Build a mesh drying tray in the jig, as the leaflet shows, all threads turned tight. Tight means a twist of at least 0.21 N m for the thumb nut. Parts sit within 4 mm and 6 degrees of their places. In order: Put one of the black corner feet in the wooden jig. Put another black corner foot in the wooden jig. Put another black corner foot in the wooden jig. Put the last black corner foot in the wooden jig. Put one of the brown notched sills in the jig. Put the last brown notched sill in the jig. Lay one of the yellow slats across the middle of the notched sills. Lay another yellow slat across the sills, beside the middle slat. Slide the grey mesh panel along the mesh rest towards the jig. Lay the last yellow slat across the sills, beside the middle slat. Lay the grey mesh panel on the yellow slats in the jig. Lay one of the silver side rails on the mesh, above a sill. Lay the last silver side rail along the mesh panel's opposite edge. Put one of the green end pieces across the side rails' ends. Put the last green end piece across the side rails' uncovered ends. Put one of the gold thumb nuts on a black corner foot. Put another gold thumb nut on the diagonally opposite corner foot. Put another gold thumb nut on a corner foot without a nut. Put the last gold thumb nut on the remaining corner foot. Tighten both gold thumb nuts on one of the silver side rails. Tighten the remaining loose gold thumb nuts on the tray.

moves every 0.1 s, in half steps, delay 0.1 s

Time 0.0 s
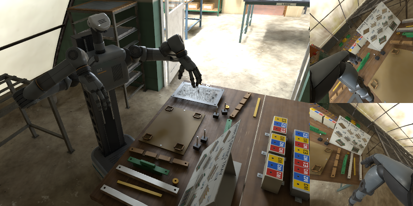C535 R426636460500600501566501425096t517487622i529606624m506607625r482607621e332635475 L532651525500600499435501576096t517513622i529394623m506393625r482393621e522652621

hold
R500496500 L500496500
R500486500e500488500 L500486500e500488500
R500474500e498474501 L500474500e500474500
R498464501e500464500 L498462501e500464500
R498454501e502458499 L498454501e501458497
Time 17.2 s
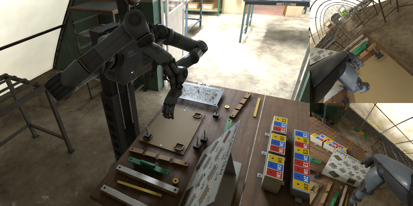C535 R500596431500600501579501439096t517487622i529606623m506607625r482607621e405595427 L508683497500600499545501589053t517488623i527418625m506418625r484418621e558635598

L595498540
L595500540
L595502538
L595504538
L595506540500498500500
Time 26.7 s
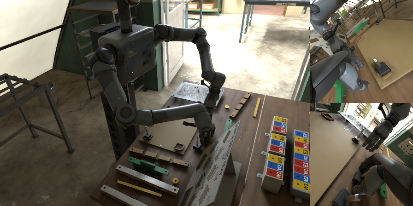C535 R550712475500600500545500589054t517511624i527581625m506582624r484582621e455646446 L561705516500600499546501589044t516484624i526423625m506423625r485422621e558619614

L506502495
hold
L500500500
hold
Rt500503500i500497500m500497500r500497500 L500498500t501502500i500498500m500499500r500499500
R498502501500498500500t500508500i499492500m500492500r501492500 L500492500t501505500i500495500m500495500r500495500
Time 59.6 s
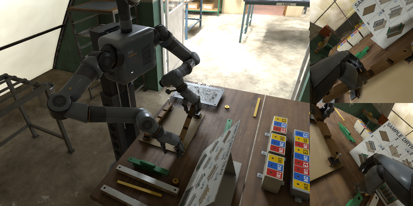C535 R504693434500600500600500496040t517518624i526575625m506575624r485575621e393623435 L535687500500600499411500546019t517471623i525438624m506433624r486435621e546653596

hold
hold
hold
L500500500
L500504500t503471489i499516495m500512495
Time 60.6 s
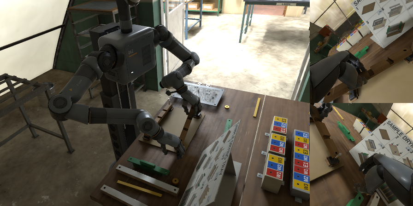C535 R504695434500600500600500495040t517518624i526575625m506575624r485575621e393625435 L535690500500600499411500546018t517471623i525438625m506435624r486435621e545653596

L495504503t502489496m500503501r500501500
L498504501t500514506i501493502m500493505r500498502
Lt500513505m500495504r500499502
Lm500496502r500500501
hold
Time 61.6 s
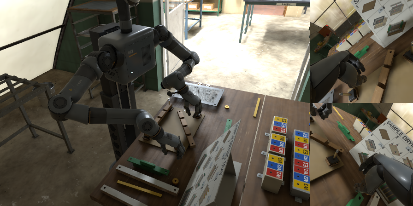C535 R504695434500600500600500495040t517518624i526575625m506575624r485575621e393625435 L538691500500600499411500546011t517467623i525439624m506439624r486439621e546652598

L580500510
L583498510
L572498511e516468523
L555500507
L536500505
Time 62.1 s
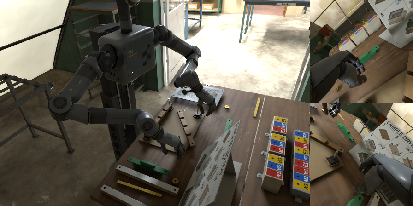C535 R504695434500600500600500495040t517518624i526575625m506575624r485575621e393625435 L557691503500600499411500546011t517467623i525439624m506439624r486439621e549645605

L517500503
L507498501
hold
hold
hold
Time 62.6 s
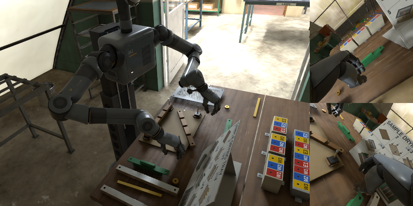C535 R504695434500600500600500495040t517518624i526575625m506575624r485575621e393625435 L562691503500600499411500546011t517467623i525439624m506439624r486439621e550643606

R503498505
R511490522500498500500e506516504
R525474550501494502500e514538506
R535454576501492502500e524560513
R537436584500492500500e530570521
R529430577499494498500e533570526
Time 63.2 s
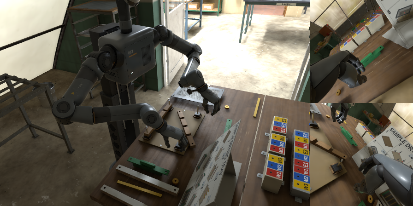C535 R509689444499600501600501499040t517518624i526575625m506575624r485575621e396632436 L562691503500600499411500546011t517467623i525439624m506439624r486439621e550643606

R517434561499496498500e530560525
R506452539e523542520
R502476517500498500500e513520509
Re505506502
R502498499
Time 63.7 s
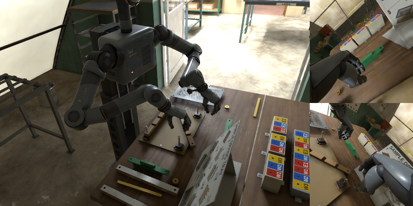C535 R514675458500600500600500503040t517518624i526575625m506575624r485575621e403646442 L562691503500600499411500546011t517467623i525439624m506439624r486439621e550643606

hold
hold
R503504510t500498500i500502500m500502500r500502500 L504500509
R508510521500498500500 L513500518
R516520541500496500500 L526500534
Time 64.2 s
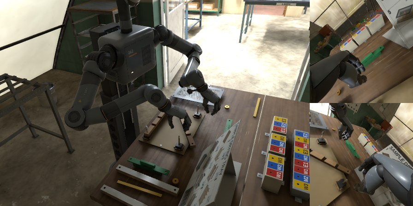C535 R514675458500600500600500503041t517518624i526575625m506575624r485576621e403646442 L563691504500600499411501546011t517467623i525439624m506439624r486439621e550643607

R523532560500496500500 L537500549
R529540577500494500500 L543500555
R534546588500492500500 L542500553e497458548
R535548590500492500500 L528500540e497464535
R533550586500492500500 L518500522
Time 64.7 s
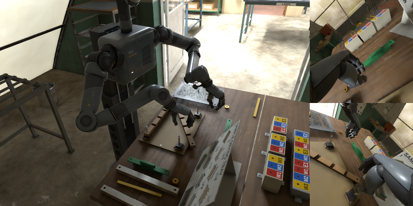C535 R521684476500600500600500508044t517516624i526577625m506577624r485577621e413655446 L572691516500600499411500546011t517467623i525439624m506439624r486439621e549635619

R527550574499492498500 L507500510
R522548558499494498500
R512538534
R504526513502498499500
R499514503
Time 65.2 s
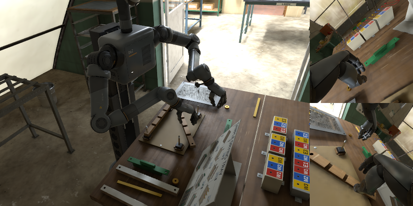C535 R528697493500600499599500514044t517516624i526577625m506577624r485577621e422663455 L575691519500600499411501546011t517467623i525439624m506439624r486439621e549632622

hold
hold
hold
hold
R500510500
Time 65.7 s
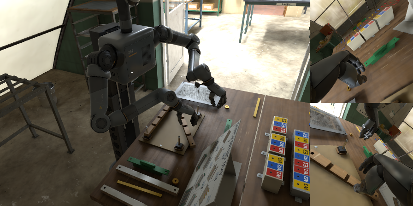C535 R528698494500600500599500515044t517516624i526577625m506577624r485577621e421663455 L575691519500600499411501546011t517467623i525439624m506439624r486439621e549632622

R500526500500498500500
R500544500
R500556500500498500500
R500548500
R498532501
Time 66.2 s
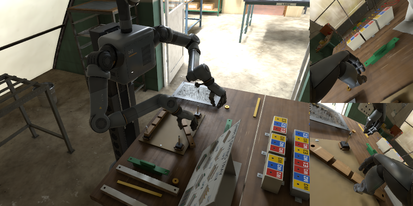C535 R528709494500600500599500516044t517516624i526577625m506577624r485577621e420664457 L575691519500600499411501546011t517467623i525439624m506439624r486439621e549632622

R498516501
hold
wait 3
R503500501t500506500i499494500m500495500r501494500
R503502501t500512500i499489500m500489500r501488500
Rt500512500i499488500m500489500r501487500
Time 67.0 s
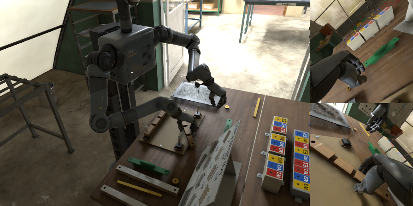C535 R528712494500600500599500516039t517519624i526574625m506574624r485574621e420665458 L575691519500600499411501546011t517467623i525439624m506439624r486439621e549632622

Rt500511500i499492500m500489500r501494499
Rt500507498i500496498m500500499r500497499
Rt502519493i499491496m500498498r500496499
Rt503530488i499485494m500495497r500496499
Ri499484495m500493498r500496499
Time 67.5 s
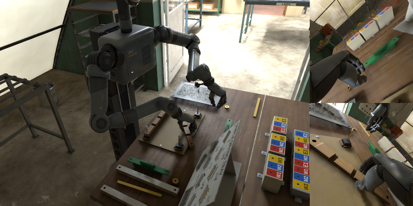C535 R528712494500600500599500516023t517527623i525567624m506567624r486566621e420665458 L575691519500600499411501546011t517467623i525439624m506439624r486439621e549632622

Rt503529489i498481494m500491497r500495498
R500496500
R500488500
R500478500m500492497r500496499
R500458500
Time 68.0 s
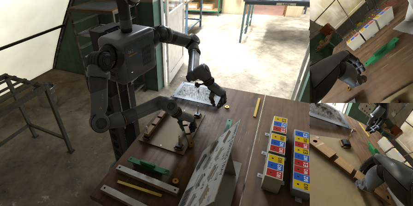C535 R528710494500600500599500516022t517528623i525567624m506566624r486566621e420665458 L575691519500600499411501546011t517467623i525439624m506439624r486439621e549632622

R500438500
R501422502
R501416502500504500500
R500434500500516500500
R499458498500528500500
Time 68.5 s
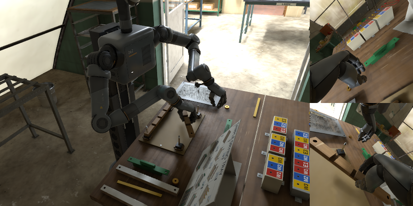C535 R528692494501600500599499513022t517528623i525566624m506566624r486566621e423663454 L575691519500600499411501546011t517467623i525439624m506439624r486439621e549632622

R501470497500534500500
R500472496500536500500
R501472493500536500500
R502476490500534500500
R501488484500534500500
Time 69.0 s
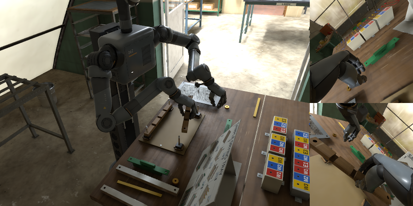C535 R528684492501600500598499481022t517528623i525566624m506566624r486566621e426666460 L575691519500600499411501546011t517467623i525439624m506439624r486439621e549632622

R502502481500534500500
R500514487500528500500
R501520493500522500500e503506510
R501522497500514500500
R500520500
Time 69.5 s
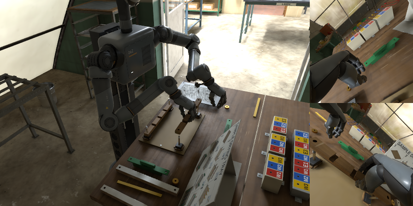C535 R529686489500600500590500456022t517528623i525567624m506566624r486566621e428669465 L574691519500600499411501546011t517467623i525439624m506439624r486439621e549632622

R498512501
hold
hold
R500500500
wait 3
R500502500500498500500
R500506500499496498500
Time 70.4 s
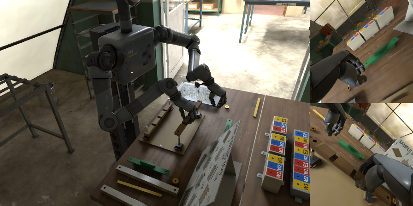C535 R528688489500600500589500455022t517528623i525566624m506566624r486566621e427669466 L575691519500600499411501546011t517467623i525439624m506439624r486439621e549632622

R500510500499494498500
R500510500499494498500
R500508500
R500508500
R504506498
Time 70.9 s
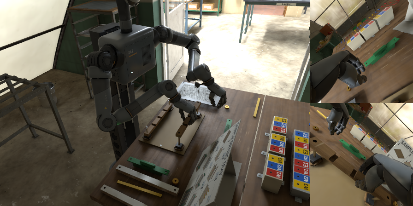C535 R529690489502600499591498459022t517528623i525566624m506566624r486566621e426669465 L575691519500600499411501546011t517467623i525439624m506439624r486439621e549632622

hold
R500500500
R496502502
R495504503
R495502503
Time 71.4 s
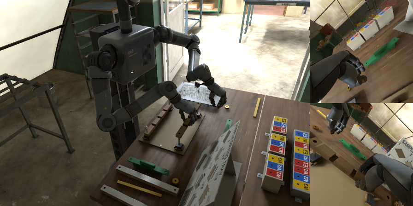C535 R529692489502600499591498459022t517528623i525566624m506566624r486566621e425669465 L575691519500600499411501546011t517467623i525439624m506439624r486439621e549632622

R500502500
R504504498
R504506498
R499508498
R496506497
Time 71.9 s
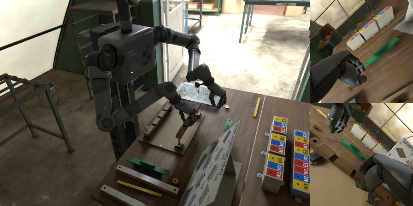C535 R529693489502600499591498459022t517528623i525567624m506566624r486566621e425669465 L575691519500600499411501546011t517467623i525439624m506439624r486439621e549632622

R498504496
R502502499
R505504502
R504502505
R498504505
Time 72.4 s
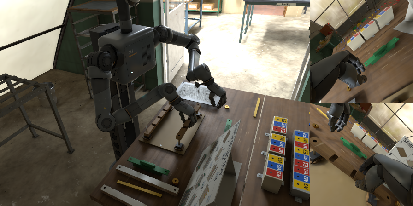C535 R529694489502600499591498459022t517528623i525566624m506566624r486566621e425669465 L575691519500600499411501546011t517467623i525439624m506439624r486439621e549632622

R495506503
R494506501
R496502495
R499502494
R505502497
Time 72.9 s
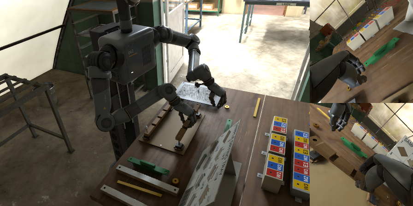C535 R528695489502600500591498459022t517528623i525566624m506566624r486566621e424669465 L575691519500600499411500546011t517467623i525439624m506439624r486439621e549632622

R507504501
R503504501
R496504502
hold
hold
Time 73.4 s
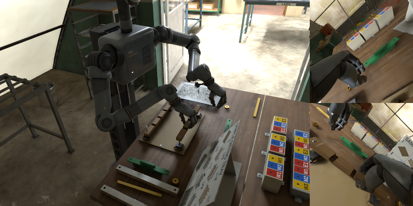C535 R529697489502600500591498459022t517528623i525566624m506566624r486566621e424669465 L575691519500600499411500546011t517467623i525439624m506439624r486439621e549632622

hold
R498516501
R497534504501500502500
R496540502
R498538501
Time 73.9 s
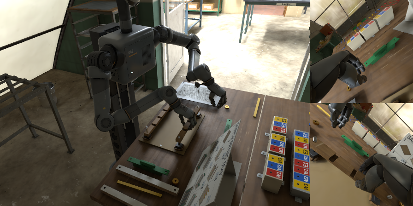C535 R528700489501600500591499459022t517528623i525566624m506566624r486566621e423670466 L575691519500600499411501546011t517467623i525439624m506439624r486439621e549632622

R500528500
R500514500
hold
hold
hold
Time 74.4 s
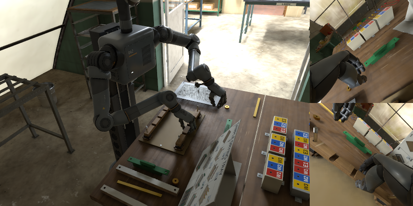C535 R528706489501600500591499459022t517528623i525566624m506566624r486566621e421670467 L575691519500600499411501546011t517467623i525439624m506439624r486439621e549632622

Lt500502501i500498501
Lt499511502i501487503m500493502r500504497
Lt499527502i503471502m500477503r501517484
Lt500538499i503465499m500468502r501521466
Lt501532497i503469496m500468499r500516456
Lt501522496m500475497r500504464
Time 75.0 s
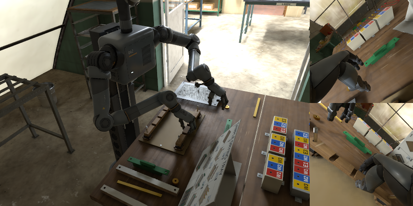C535 R528706489501600500591499459022t517528623i525566624m506566624r486566621e421670467 L575691519500600499411501546071t516498625i528407626m506413628r487459595e549632622

Lr500500483
Lm500493499r500500494
Lr500500497
Lm500499500
Rt501518494i499489497m500495498r500498499 L503500501t500489502i499508501m500504500
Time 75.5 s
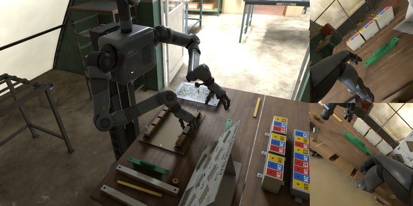C535 R528706489501600500591499459022t517528623i525566624m506566624r486566621e421670467 L575691519500600499411501546096t517513622i529394624m506393625r487460568e549632622

Rt500503500i500498500m500499500r500499500 L513500505t500483502i499514501m500510500
Rt500499500i500501500m500501500r500501500 L527500509t500483502i499514501m500511500
R498498501t500499500i500501500m500501500r500502500 L546502517t500488500i499512500m500511500
R498496501t500499500i500502500m500502500r500502500 L568506525t500489500i499512500m500511500
R500496500t500498500i500502500m500503500r500503500 L584506530t500488500i499511500m500511500
